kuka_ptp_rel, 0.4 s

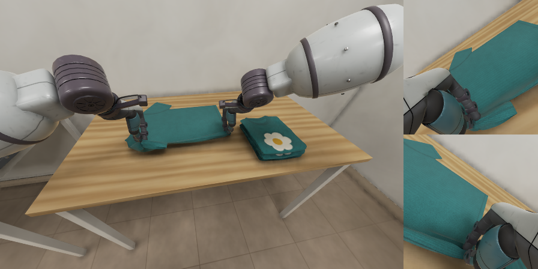R joints -12 134 35 123 65 -48 84, 701 -217 851, -7 -1 -100, 100 -2 -7, 0, tips 23 54 151, 32 71 155, 6 64 151. L joints 119 54 -76 129 61 -90 73, 648 141 907, -9 0 -100, -100 1 9, 0, tips 17 -59 149, 34 -62 153, 4 -67 155. Torso joints 290. Base. Head -10 42. Camera 257 -15 1246, 73 -13 -67, -17 -98 0

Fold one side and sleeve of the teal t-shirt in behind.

R: PTP_REL {A1 0.01, A2 -0.06, A3 -0.02, A4 -0.28, A5 0.71, A6 0.32, A7 -0.55}
L: PTP_REL {A1 0.05, A2 -0.20, A3 0.09, A4 -0.35, A5 0.08, A6 -0.04, A7 -0.19}
L: SET_middle({middle_x 0.4, middle_y 1.0, middle_z -0.3})
